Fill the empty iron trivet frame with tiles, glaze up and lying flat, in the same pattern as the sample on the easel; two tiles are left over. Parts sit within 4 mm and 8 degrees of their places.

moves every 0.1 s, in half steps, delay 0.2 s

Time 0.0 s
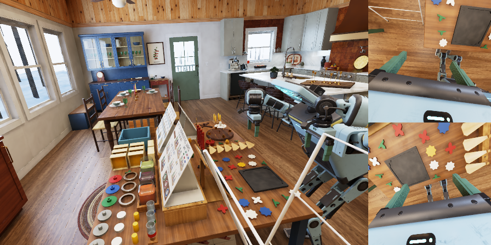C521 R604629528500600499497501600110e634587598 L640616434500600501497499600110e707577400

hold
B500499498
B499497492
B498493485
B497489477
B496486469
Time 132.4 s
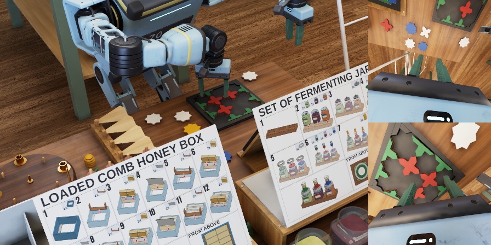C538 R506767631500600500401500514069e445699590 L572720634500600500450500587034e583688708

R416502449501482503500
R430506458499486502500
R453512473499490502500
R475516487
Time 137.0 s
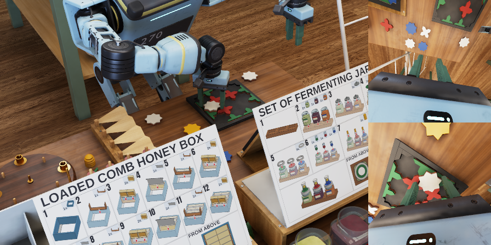C538 R506771623500600500404500527059e439701587 L572720635500600500450500587034e582688708

hold
hold
R497494501
R496488500
R496486500
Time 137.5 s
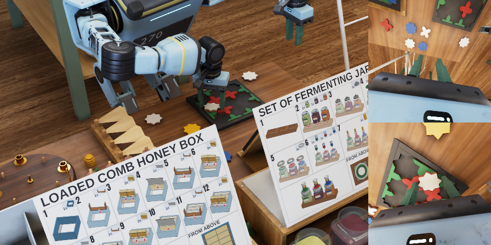C538 R506772623500600500404500527059e440701587 L572720635500600500450500587034e582687708

R497488501
hold
hold
hold
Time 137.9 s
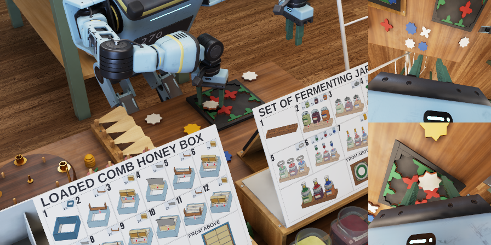C538 R505769623501600500404501527059e439700587 L572720635500600500450500587034e582688708

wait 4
R499500502514502497500
R501500503528502494500
R500500500529502492500
R500500500520500494500
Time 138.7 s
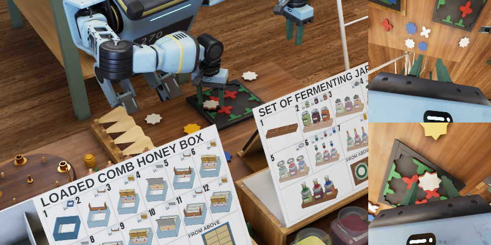C538 R505769623501600504404500527059e437701586 L572720635500600500450500587034e582687708

R501498503511500498500
hold
hold
hold
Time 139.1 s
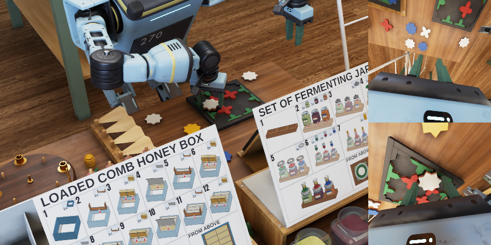C538 R505769623505598519404500528059e432706584 L572720635500600500450500587034e582688708

hold
hold
R500500500
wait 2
R504504498
R507508497
R504508498
R501508498501500498500
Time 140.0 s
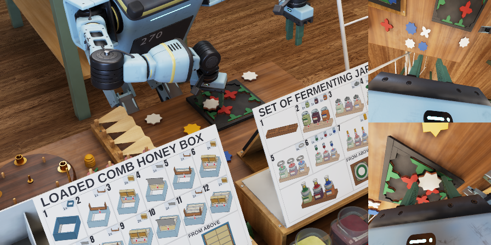C538 R506770623505598519404500528059e432706584 L572720635500600500450500587034e582687708

R500508500
R500506500
R500504500
hold
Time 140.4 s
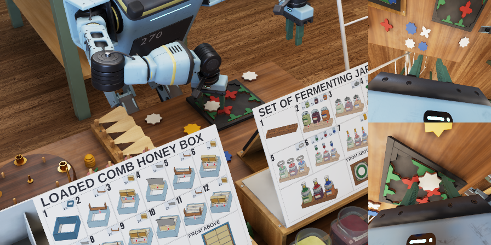C538 R506771623506598520404500528059e432707584 L572720635500600500450500587034e582688708

hold
hold
R500498500500500500505
hold
R500500500
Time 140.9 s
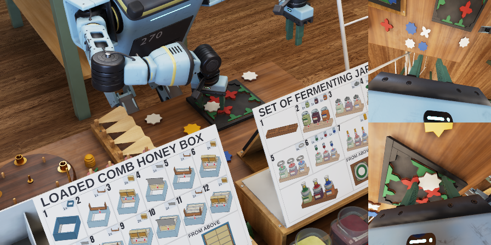C538 R506772623506598520404500528059e432708584 L572720635500600500450500587034e582687708

hold
hold
hold
R493484496499502502500
R483468487499508502462
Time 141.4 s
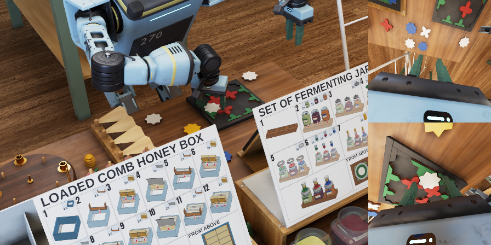C538 R506772623506598520404500528064e432708584 L572720635500600500450500587034e582688708

R460464465497524501500e447470490
R437470446497538501500
R424476433496544502500
R419480430495546504500
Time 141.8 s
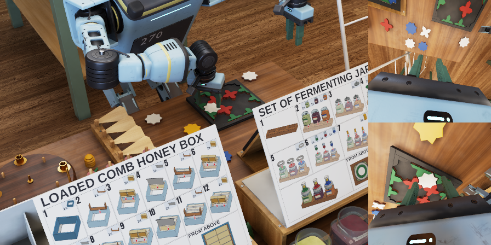C538 R502767619507598518407500536050e426704583 L572721635500600500450500587034e583688708

R418480431495546504500
R418480431495546504500e404488510
R417480429497546505500e408490515
R417482429497548505500e412494520
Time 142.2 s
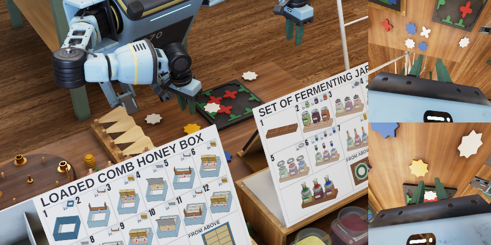C538 R484762604511599512424500565026e404701582 L572720635500600500450500587034e582688708

R418484431497548505500
R416484430497546505500
R416490427498546506500
R416496427497548508500
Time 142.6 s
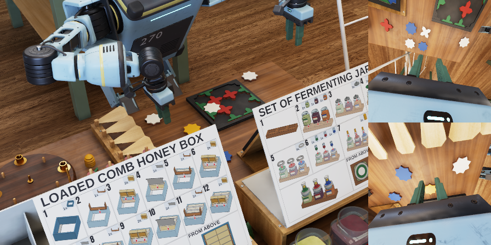C538 R466758589511599506453500588026e383700586 L572721635500600500450500587034e583688708

R416498430497548508500
R416498430498548506500
R415500429498548506500e457506527
R415504429500548507500e464504522
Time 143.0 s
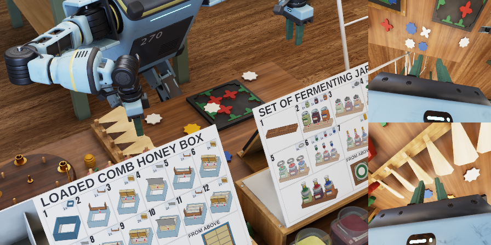C538 R448756573507600501487500599026e369703592 L572720635500600500450500587034e582688708

R417516433500546507500
R423532439500542507500
R438544451501534506500
R458552466500524504500
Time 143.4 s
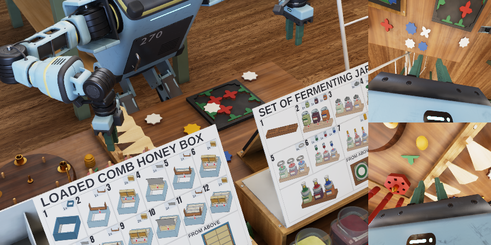C538 R429758558503600500523499597026e361705597 L572720635500600500450500587034e583687708

R479546482499512502500
R493532493499504502500
R498516499
R500506500
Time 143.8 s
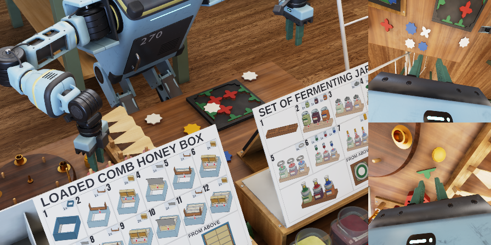C538 R419768550500600500541500591026e359708598 L572720635500600500450500587034e583687708

hold
R500500500
hold
hold
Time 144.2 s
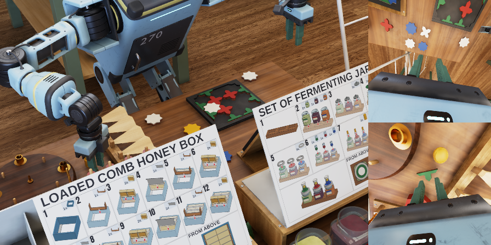C538 R419770550500600500541500591026e359709598 L572720635500600500450500587034e583687708

R497518498
R494534498500502500500
R494532498
R498520499
hold
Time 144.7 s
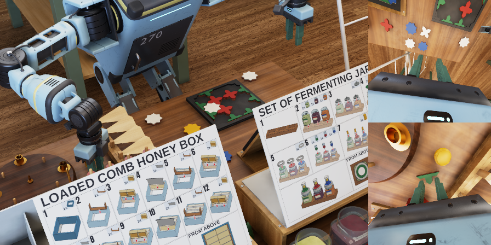C538 R418774549500600500542500591026e359709598 L572720635500600500450500587034e582687708

R502502501
R500500500500500500487
R500500500
hold
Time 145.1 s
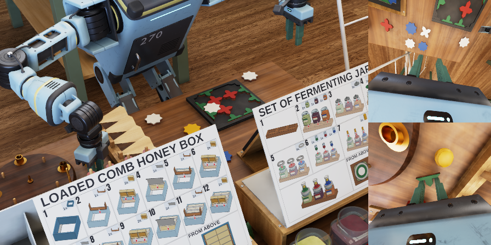C538 R418776549500600500542500591026e359710598 L572720635500600500450500587034e582687708

hold
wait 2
R500478500
R503454502
R519434519500504500500
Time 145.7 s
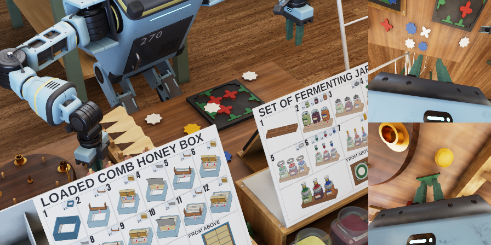C538 R418776549500600500542500591016e359710598 L572720635500600500450500587034e582687708

R537426538500508500500e504480498 Le500502500
R554430556500510500500e512476493
R568444569502512501500
R575468576502514501500
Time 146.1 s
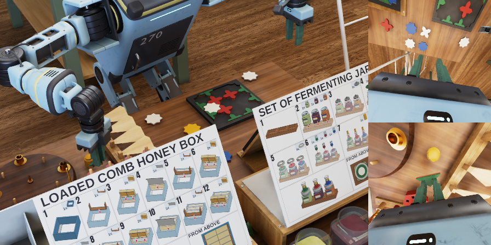C538 R422763554500600499545501589016e359707598 L572720635500600500450500587034e583688708

R577488580501514498500
R581498582501514498500
R582500583502514501500e554476471
R581500582502514501500
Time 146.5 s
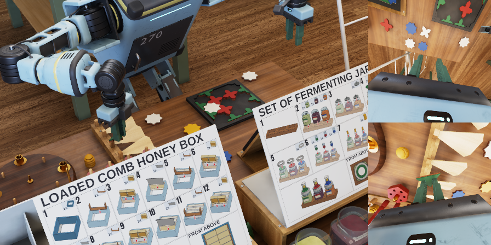C538 R438755570500600499553501585016e365704594 L572720635500600500450500587034e583688708

R581500582501516498500
R579504581501516498500
R579506581500514500500e587476475
R581510582500514500500e597478478
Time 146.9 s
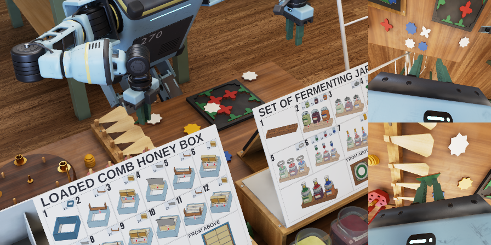C538 R456755588500600500562500578016e379699588 L572720635500600500450500587034e583687708

R581514582500516500500e605486484
R579516581501516498500e605488491
R579514581501514498500e612488500
R580514579500514500500e614494506
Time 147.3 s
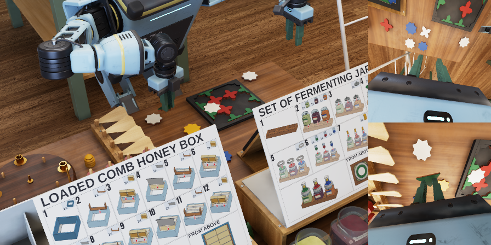C538 R473757606499600500571501571016e400695583 L572721635500600500450500587034e582688707

R580516579500514500500e620500517
R580516579498514499500e614498525
R579516581499514497500e612498536
R579516581501514498500
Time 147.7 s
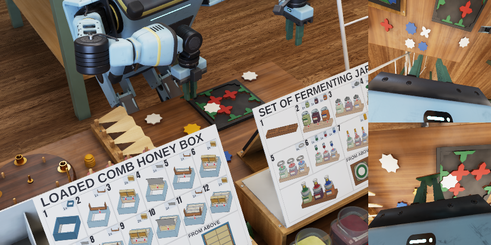C538 R491761624499600500578501563016e426693584 L572720635500600500450500587034e582687708

R578512578501514498500
R569516570500514500500
R558518558500512500500
R536524537
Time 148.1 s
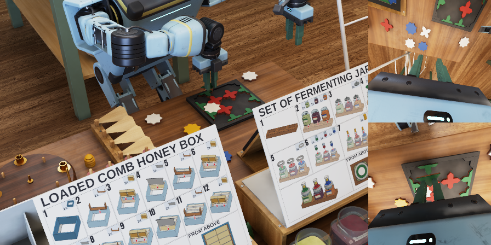C538 R508764641500600500584500554016e450694593 L572720635500600500450500587034e582688707

R515526514499502497500
R503518502
R500506500
hold
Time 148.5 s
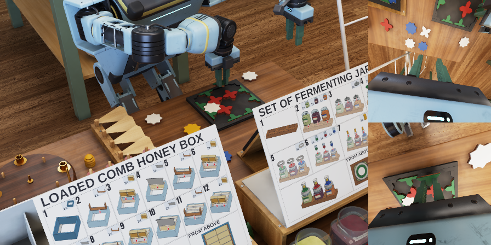C538 R517769650500600500587500549016e461698600 L572720635500600500450500587034e582688707

hold
hold
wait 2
R503502502
R505504503
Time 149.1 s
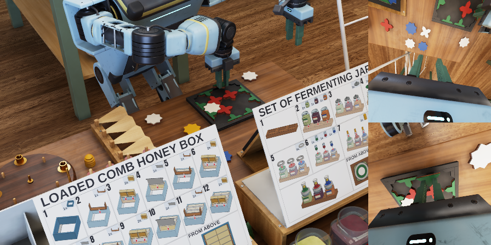C538 R517770650500600500587500549016e461698600 L572720635500600500450500587034e582688708

R503508502
R502510501
R500514500
R500518500
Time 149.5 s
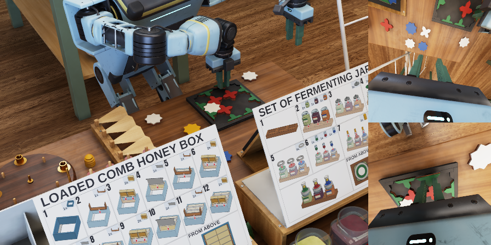C538 R517771650500600500587500549016e462699600 L572720635500600500450500587034e582688708

R500512500
R500504500
hold
hold
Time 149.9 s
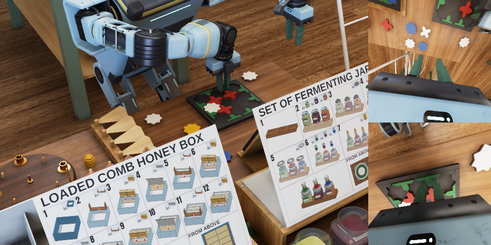C538 R518774651500600500587500549016e462700600 L572720635500600500450500587034e582688708

R500502500500502500510
R500500500500502500505
R500500500500500500500
hold
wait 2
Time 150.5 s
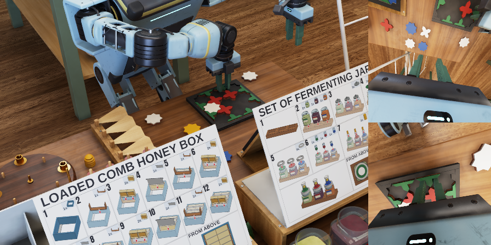C538 R517774651500600500588500548021e462700600 L572720635500600500450500587034e582688708

R499482494
R492466486500502500540
R476468456500504500540
R457478425500504500538e431482456
R448490407502506501500e415486451
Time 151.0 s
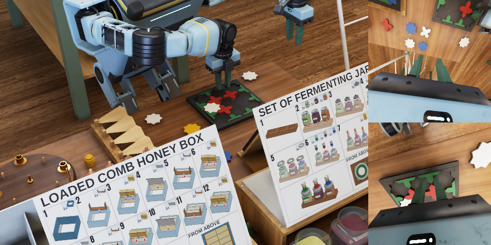C538 R517770649500600500588500548031e460698599 L572720635500600500450500587034e582688708

R447498405502506501500
R445500404500506500500
R445500404500506500500
R445500404499506502500
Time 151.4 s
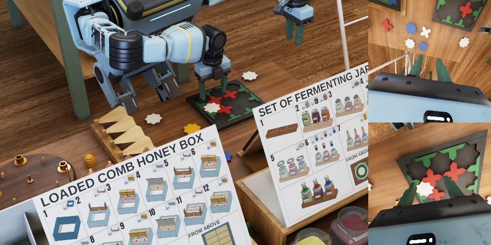C538 R506767631500600500590500544069e443696589 L572720634500600500450500587034e583688708

R447502405499506502500
R454502416500506500500
R463506431500506500500e443502492
R475510453
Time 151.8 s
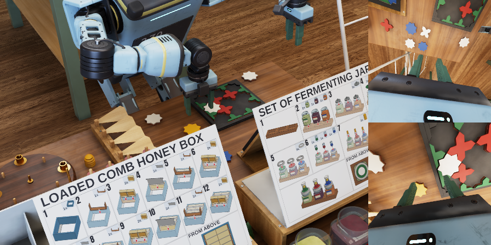C538 R494767609500600500592500540069e424697583 L572720635500600500450500587034e583688708

R487514475
R496510491
hold
R500500500
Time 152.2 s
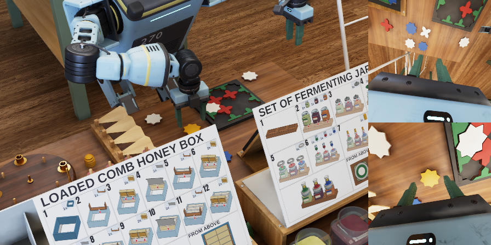C538 R489769599500600500593500538069e415699582 L572720635500600500450500587034e582688708

hold
hold
R502516501500502500500
R505532503
R503532502
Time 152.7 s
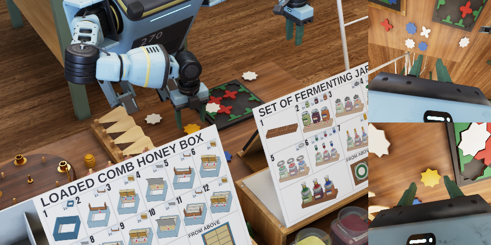C538 R489770598500600500593500537069e415699582 L572720635500600500450500587034e582688707

R503520499
R500508500
R500502500
hold
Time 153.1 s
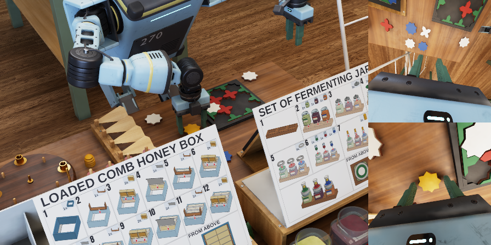C538 R489776598500600500593500537069e416702582 L572720635500600500450500587034e582688707

R500500500500500500488
hold
hold
hold
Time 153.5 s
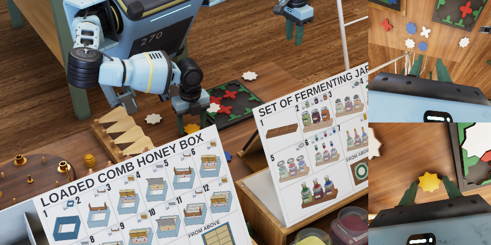C538 R489776598500600500593500537060e416702582 L572720635500600500450500587034e582688707

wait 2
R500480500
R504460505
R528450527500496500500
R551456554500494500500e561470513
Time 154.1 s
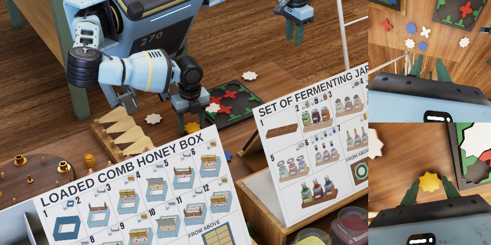C538 R489773599500600500593500537059e416702582 L572720635500600500450500587034e582688707

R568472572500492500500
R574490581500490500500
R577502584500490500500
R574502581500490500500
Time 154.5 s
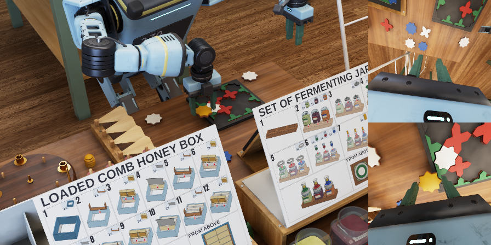C538 R501765611500600500591500542059e427696584 L572720635500600500450500587034e582687708

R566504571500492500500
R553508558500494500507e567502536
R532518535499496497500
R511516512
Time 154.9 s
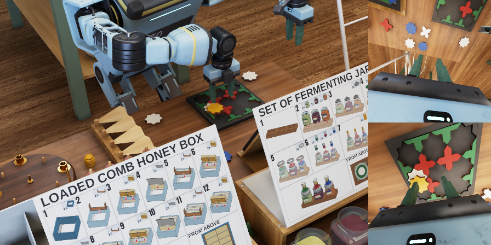C538 R516766628499600500588501548057e448697591 L572720635500600500450500587034e583687708

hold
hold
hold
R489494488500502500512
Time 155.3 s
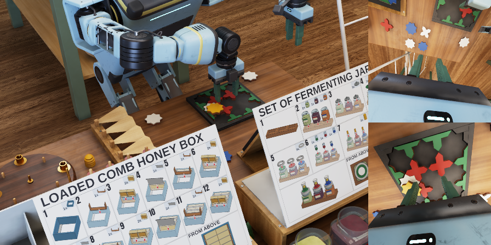C538 R519768630500600500587500549057e453698594 L572720634500600500450500587034e583687708

R475488472500504500500
R462486459500504500500
R456488453502506501500
R465494461
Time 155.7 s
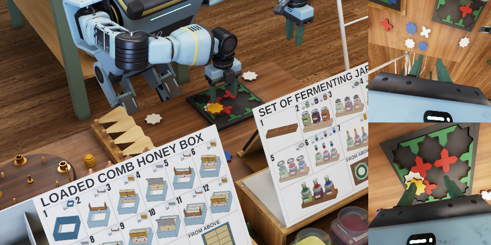C538 R515767627501600500588500547069e449697592 L572720635500600500450500587034e583687708

R478496474499504502500
R489498488
R498500496500500500500
R500500500
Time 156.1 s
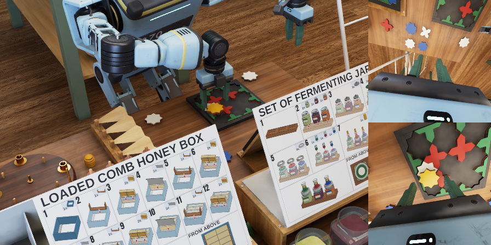C538 R509765619500600500590500544069e440696588 L572720635500600500450500587034e583687708

R500500500
hold
hold
R500516500
R501530503
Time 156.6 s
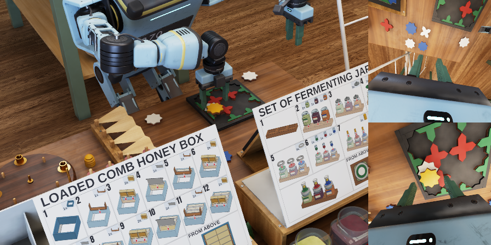C538 R508765619500600500590500544069e439696588 L572720635500600500450500587034e583687708

R501528503
R500518500
R500510500
hold
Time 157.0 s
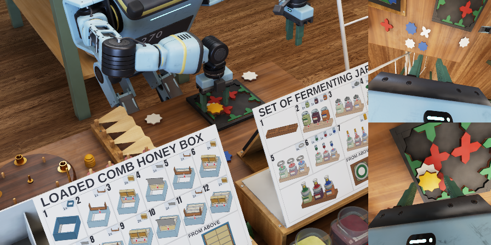C538 R509770619500600500590500544069e440699588 L572720635500600500450500587034e583687708

hold
R500500500500500500488
hold
hold
hold
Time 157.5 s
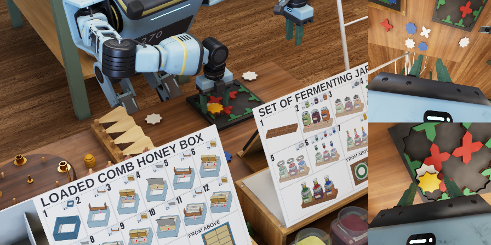C538 R509771619500600500590500544062e440700588 L572720635500600500450500587034e583687708

hold
R500500500500500500497
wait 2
R502484501
R507470507
R525472528500496500500
R543482548500494500500e554488527
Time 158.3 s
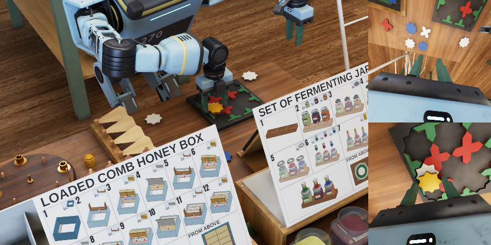C538 R509770619500600500590500544059e440699588 L572720635500600500450500587034e583687708

R546498551500494500500e559496530
R538512541500494500500e548504526
R521520523500496500500
R507518507
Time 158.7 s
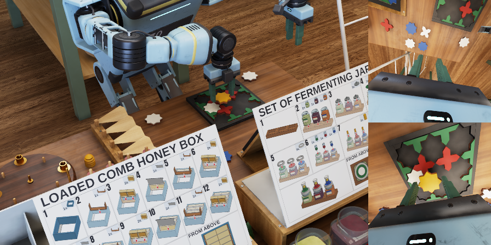C538 R516766628500600500588500547059e449697592 L572720635500600500450500587034e583687708

R500512500
hold
hold
hold
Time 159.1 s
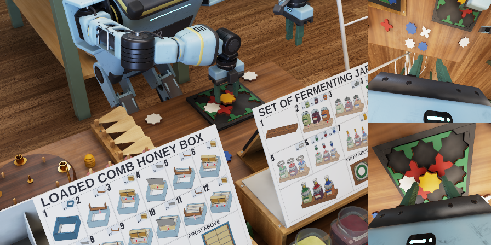C538 R519770631500600500587500549059e453699594 L572720635500600500450500587034e583687708

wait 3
R503502499
R506504499500498500500
R504508500
R502508501
R500508500
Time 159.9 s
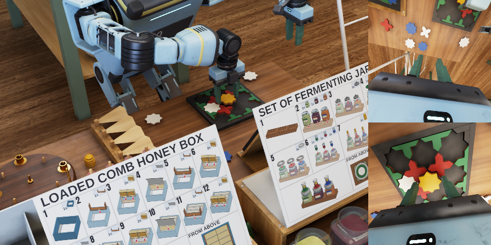C538 R519770631500600500587500549059e454699594 L572720635500600500450500587034e583687708

R500508500
hold
hold
hold
